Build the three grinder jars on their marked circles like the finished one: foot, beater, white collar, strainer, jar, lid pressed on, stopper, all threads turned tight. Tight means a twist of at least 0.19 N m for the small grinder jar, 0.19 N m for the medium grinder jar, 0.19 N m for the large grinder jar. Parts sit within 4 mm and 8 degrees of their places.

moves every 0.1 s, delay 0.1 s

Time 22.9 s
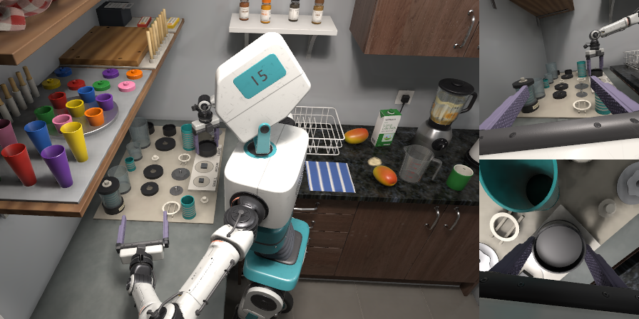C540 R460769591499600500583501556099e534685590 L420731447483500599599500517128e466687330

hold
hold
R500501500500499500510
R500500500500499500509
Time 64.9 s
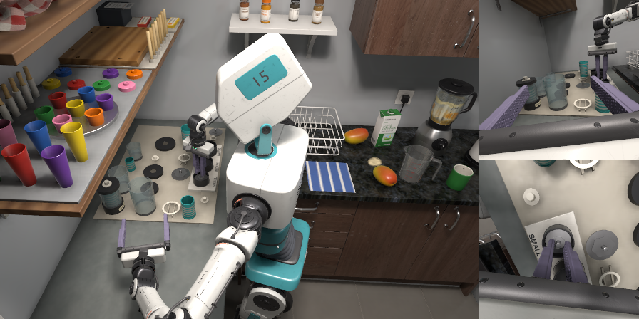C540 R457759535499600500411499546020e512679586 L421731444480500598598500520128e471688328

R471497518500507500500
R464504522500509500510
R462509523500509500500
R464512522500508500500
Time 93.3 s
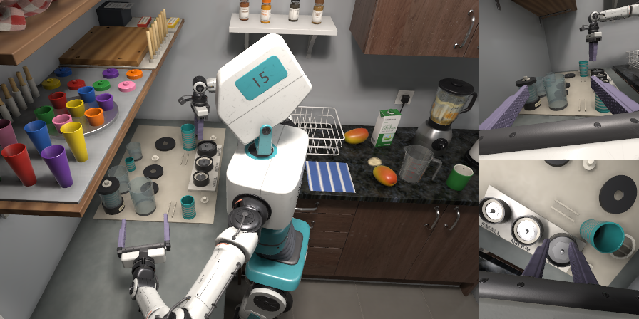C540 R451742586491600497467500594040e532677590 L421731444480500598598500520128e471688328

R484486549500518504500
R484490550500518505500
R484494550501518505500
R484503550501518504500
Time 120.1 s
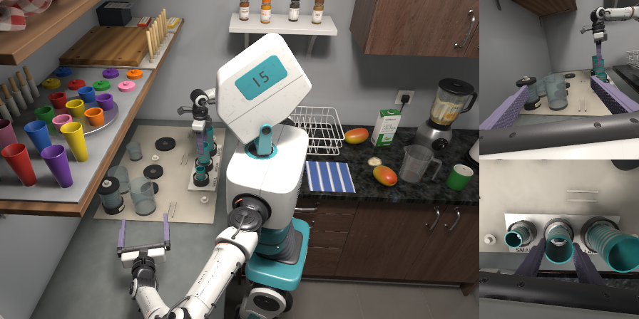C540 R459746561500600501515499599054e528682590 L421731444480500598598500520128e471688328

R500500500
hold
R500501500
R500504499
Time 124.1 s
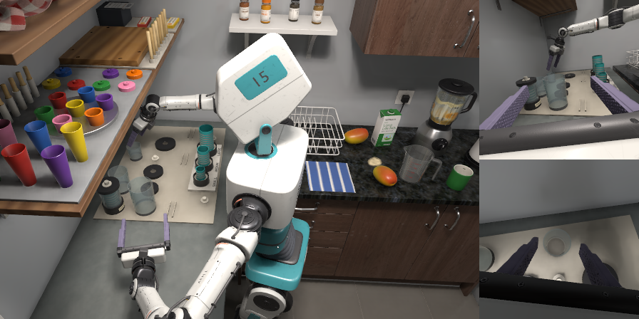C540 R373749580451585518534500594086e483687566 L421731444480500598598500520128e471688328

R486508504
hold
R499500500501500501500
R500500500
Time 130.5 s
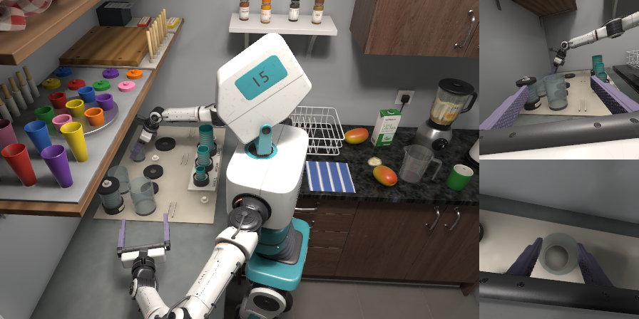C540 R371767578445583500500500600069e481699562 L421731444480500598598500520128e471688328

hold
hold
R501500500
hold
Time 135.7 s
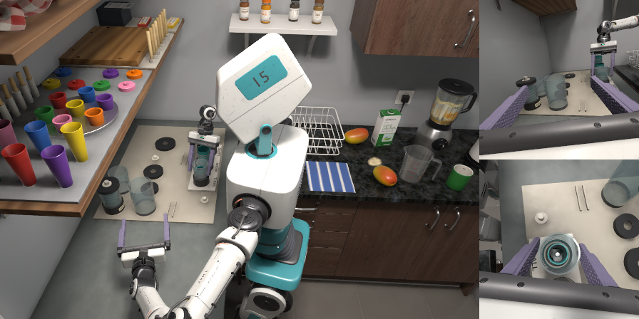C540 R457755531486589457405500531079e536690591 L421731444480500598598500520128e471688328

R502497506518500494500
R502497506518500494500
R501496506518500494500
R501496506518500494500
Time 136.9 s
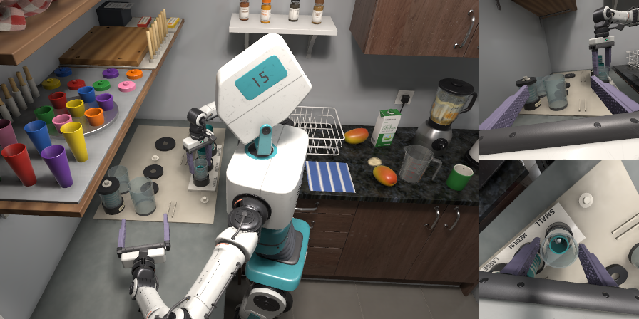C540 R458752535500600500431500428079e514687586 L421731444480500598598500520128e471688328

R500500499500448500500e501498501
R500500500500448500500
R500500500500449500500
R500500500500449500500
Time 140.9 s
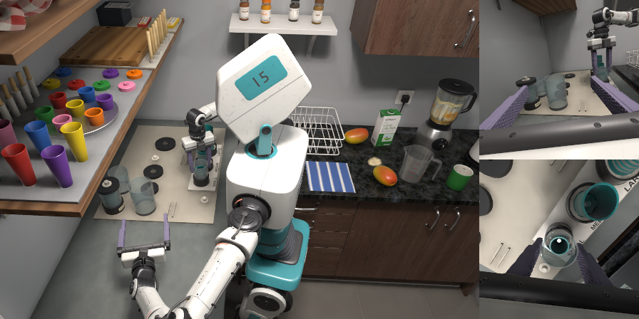C540 R458753535500600500593500536069e513688586 L421731444480500598598500520128e471688328

R500500500500553500500e500498500
R500500500500553500500
R500500500500541500500
R500500500500519500500
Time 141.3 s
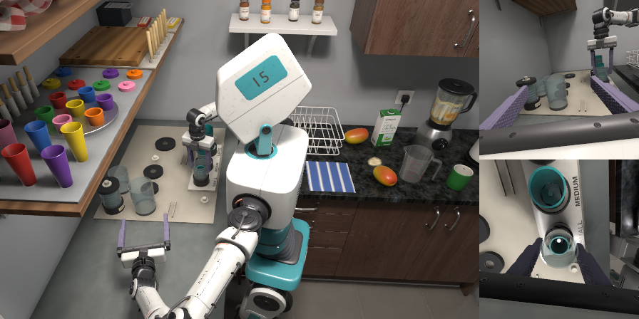C540 R458753535500600500591500459069e513687586 L421731444480500598598500520128e471688328

R500500500500505500500
hold
hold
R500500500500500500510
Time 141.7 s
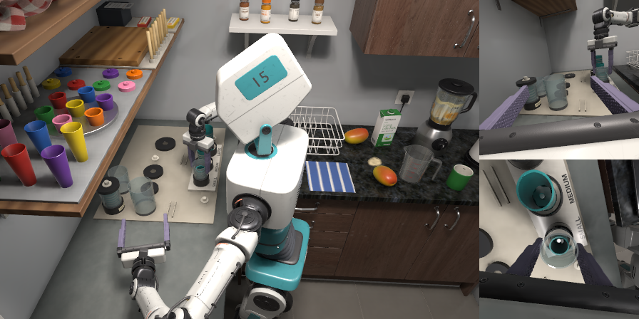C540 R458753535500600500587500450069e513688586 L421731444480500598598500520128e471688328

hold
hold
hold
hold
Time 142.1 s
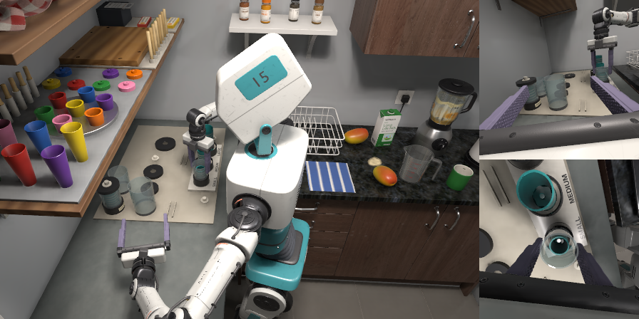C540 R458753535500600500587500450074e513688586 L421731444480500598598500520128e471688328

hold
R500500500500488500500
R500500500500466500500
R500500499500451500500
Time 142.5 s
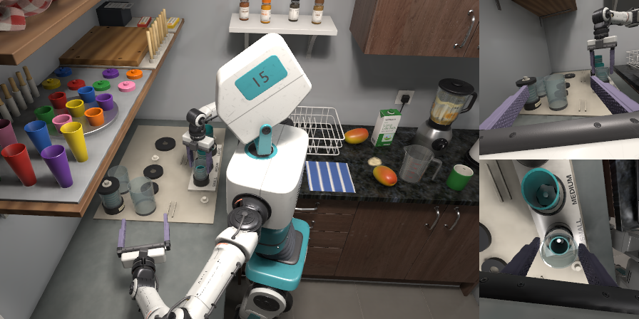C540 R458753535500600500593500464079e513688586 L421731444480500598598500520128e471688328

R500500499500447500500e499496500
R500500500500447500500
R500499501500447500500
R500500500500447500500
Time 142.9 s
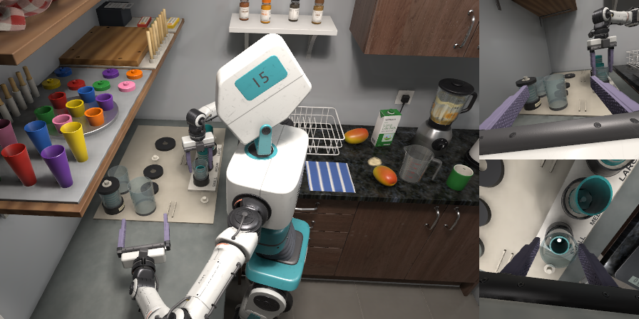C540 R458753535501600500591499542079e513687586 L421731444480500598598500520128e471688328

R500500500500447500500
R500500500500447500500
R500500500500447500500
R500500500500447500500e500497500
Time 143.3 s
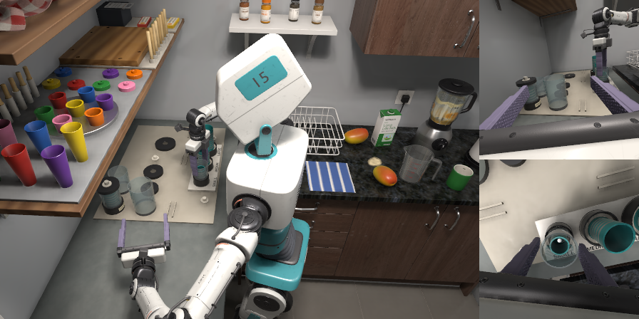C540 R458753535500600501531499595079e513688586 L421731444480500598598500520128e471688328

R499500500500447500500
R500500500500447500500
R500501500500447500500
R500500500500447500500
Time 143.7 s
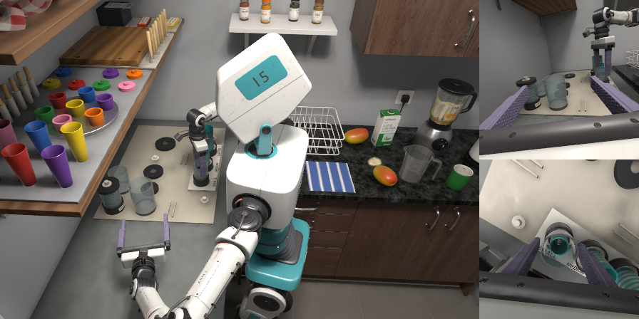C540 R458753535500600501452499588079e513687586 L421731444480500598598500520128e471688328

R500500500500447500500e500496500
R500500500500447500500
R500500500500447500500
R500500499500447500500
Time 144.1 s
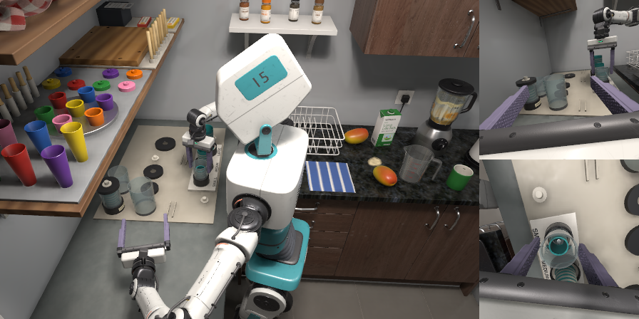C540 R458753535499600500403499525079e513687586 L421731444480500598598500520128e471688328

R500500499500447499500
R500500500500447499500
R500500500500447500500
R500500500500447500500e501496501
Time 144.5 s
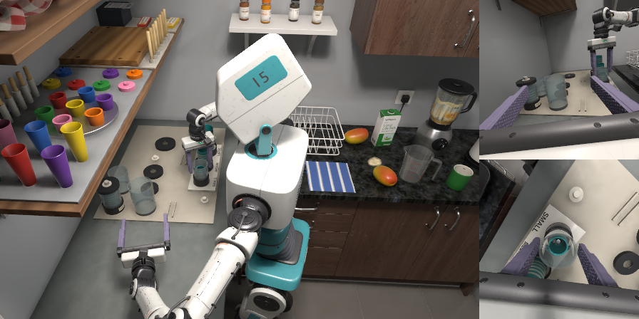C540 R458753535500600500415500447079e513687586 L421731444480500598598500520128e471688328

R500500500500447500500
R499500500500447500500
R500500500500447500500
R500500500500447500500
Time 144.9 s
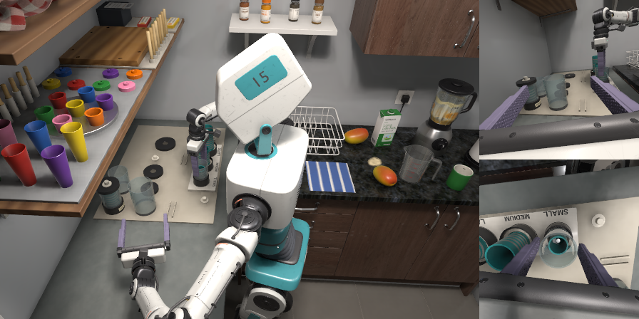C540 R458753534500600499481500402079e513687586 L421731444480500598598500520128e471688328

R500500500500447500500
R500500500500459500500
R500500500500481500500
hold
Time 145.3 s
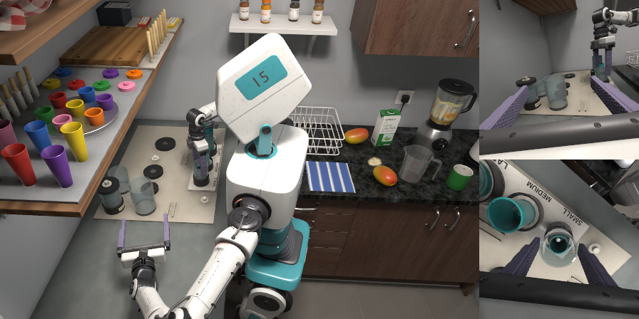C540 R458753534500600499546499411079e513687586 L421731444480500598598500520128e471688328

hold
R500500500501500500485
hold
hold
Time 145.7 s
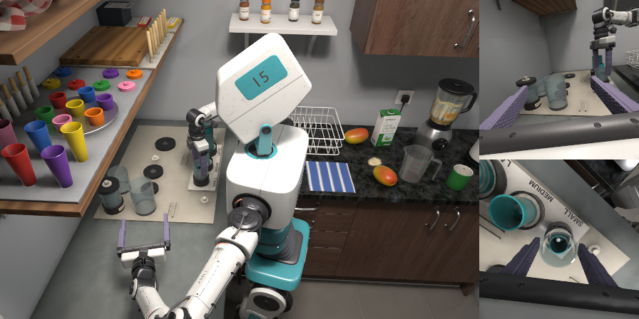C540 R458753534500600500548500412079e513687586 L421731444480500598598500520128e471688328

hold
hold
hold
R500500500499512500500e502497501
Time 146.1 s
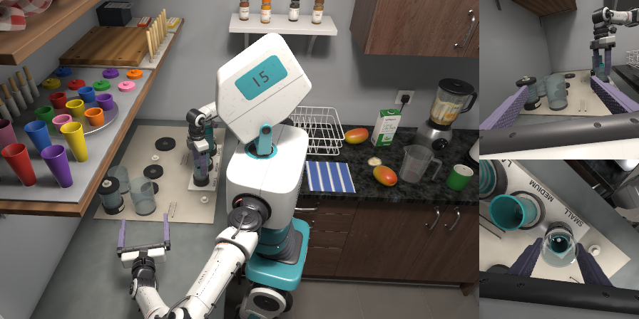C540 R458753535500600500547500412068e513687586 L421731444480500598598500520128e471688328

R500500500499534500495
R500500500500549500500
R501500499500553500500
R501500499500553500500
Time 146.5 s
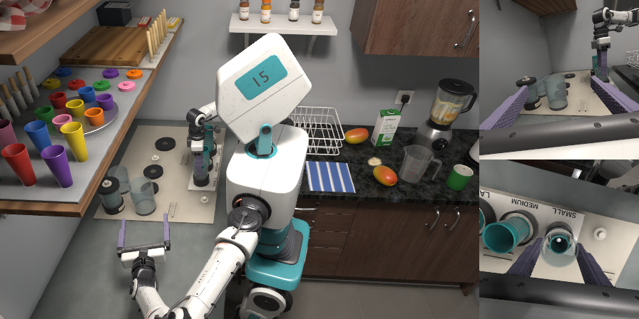C540 R458753535500600500494500400068e513687586 L421731444480500598598500520128e471688328

R501501499499553500500e499498499
R500501499499553500500
R500501499499553500500
R500501499499553500500
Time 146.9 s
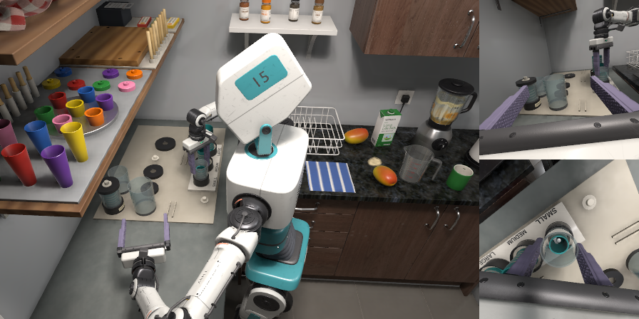C540 R458753535500600501423500436068e513687586 L421731444480500598598500520128e471688328

R500501498499553500500
R500501498499553500500
R500501498499553500500e500498500
R500501499500553500500
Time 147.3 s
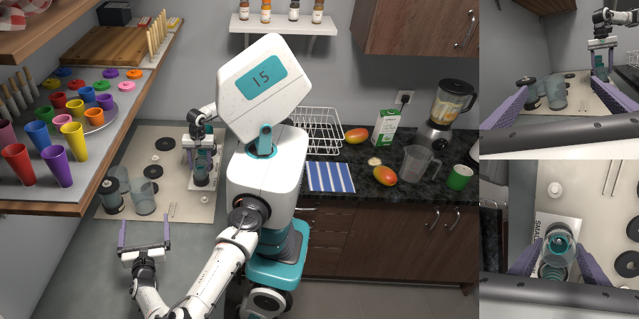C540 R458753535500600500401500512068e513688586 L421731444480500598598500520128e471688328

R499501499500553500500
R499501499500553500500
R499501499500553500500
R500501499500553501500e500498500
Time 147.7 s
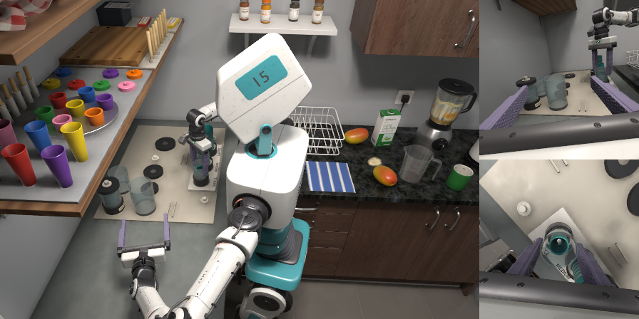C540 R458753535500600501441500580068e513687586 L421731444480500598598500520128e471688328

R499501499500553501500
R499501499499553500500
R499501499499553500500
R500501499499554500500
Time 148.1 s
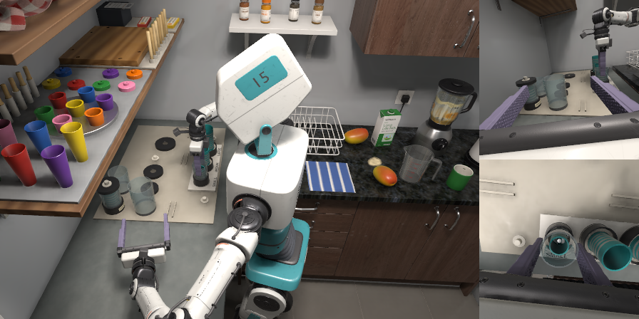C540 R458753535500600501518499598068e512687586 L421731444480500598598500520128e471688328

R500501499499554500500
R499501499499553500500e500498500
R499501499500553501500
R499501499500553501500
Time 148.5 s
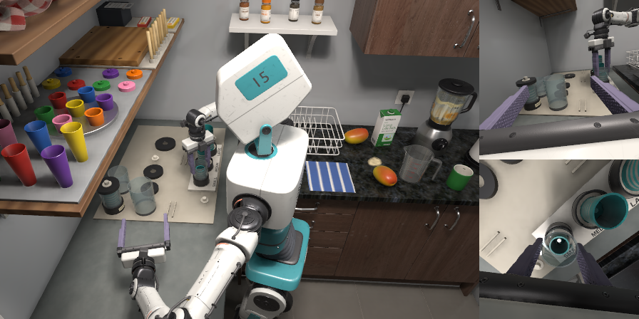C540 R458754535501600501584499554068e512688586 L421730444480500598598500520128e471688328

R499501500499553501500
R499500500499553500500
R499500500500553500500
R499500500500541500500
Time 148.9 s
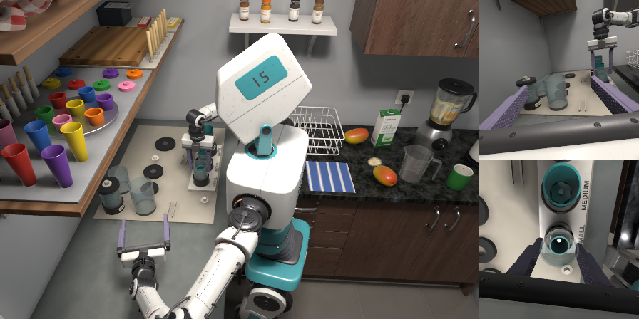C540 R458754534501600500597499476068e513688586 L421731444480500598598500520128e471688328

R500500500500519501500e502496501
R500500500500505501500
hold
hold
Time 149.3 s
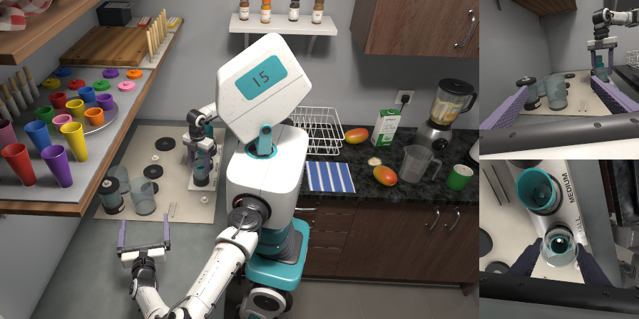C540 R458754534500600500587500450068e513688586 L421731444480500598598500520128e471688328

R500500500500500500511
hold
hold
hold
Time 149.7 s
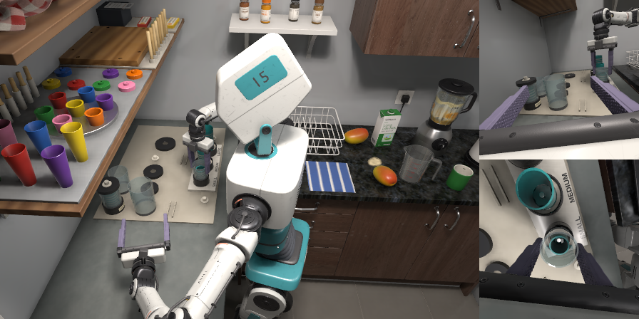C540 R458754534500600500587500450079e513688586 L421731444480500598598500520128e471688328

hold
hold
R500500500500489500500
R500500500500469500500
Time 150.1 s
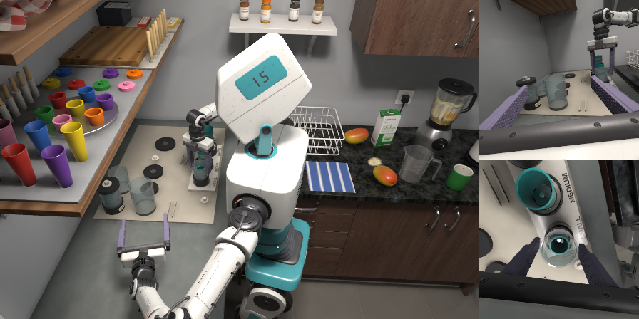C540 R458754534500600500588500452079e513688586 L421731444480500598598500520128e471688328

R500500500500456500500
R500500500500452500500
R500500501500452500500
R500500501500452500500
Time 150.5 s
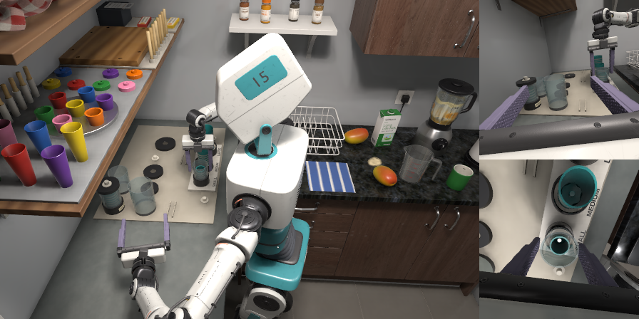C540 R458754534500600500599500516079e513688586 L421731444480500598598500520128e471688328

R500500500500452500500
R500500500500452500500e501496501
R500500500500452500500
R500499500500452500500
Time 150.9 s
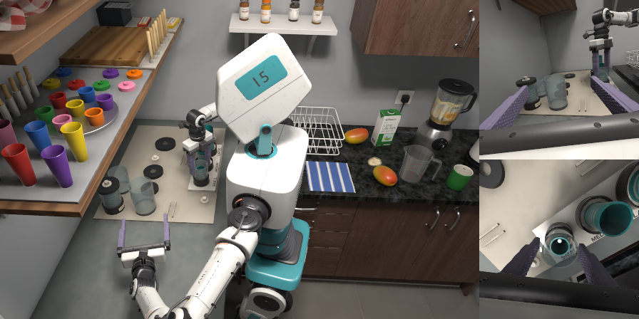C540 R458754535500600500562500578079e513688586 L421731444480500598598500520128e471688328

R500500500500463500500
R500500500500483500500
hold
hold
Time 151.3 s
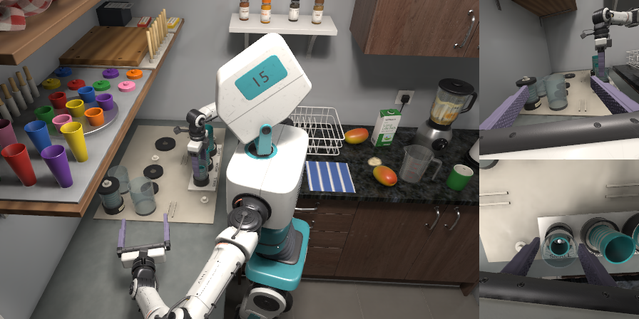C540 R458754535500600500523500597079e513688586 L421731444480500598598500520128e471688328

R500500500500500500485
hold
hold
hold
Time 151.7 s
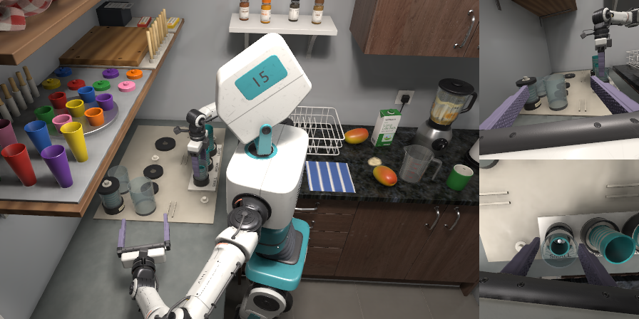C540 R458754535500600500523500597079e513688586 L421731444480500598598500520128e471688328

hold
hold
R500501500500512500500
R500501500500532500495
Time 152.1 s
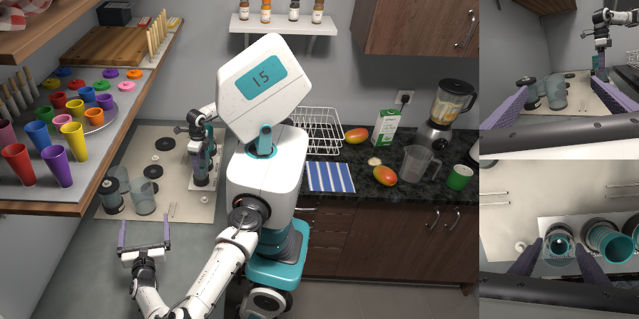C540 R458754535500600500526500597068e513688586 L421731444480500598598500520128e471688328

R500501500500544500500
R500501499500548500500e501498501
R500500499500549500500
R500500499500549500500
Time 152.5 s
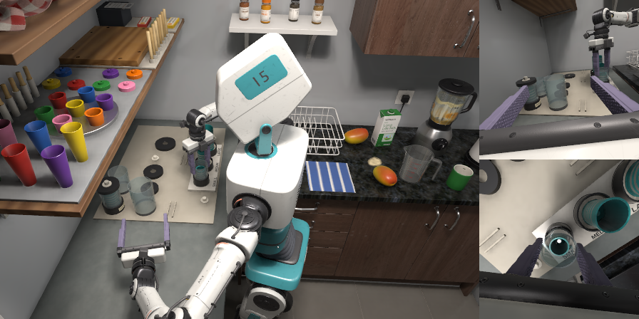C540 R458754535500600500580500560068e513688586 L421730444480500598598500520128e471688328

R500500499500549500500
R500500499500549500500
R500500499500538500500
R500500501500519500500
